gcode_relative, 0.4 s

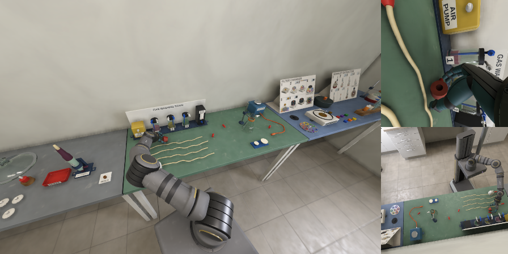R 640 -33 30, -6 -56 -83, 99 -11 0, 59, tips 12 3 105, 18 75 105, 4 75 106. Base. Camera 11 116 724, 63 -38 -68, -52 -86 0

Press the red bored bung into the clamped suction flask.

G91 G1 X0.1 Y-1.4 Z-1.2 A0.0 B0.0 C0.0 S59.1
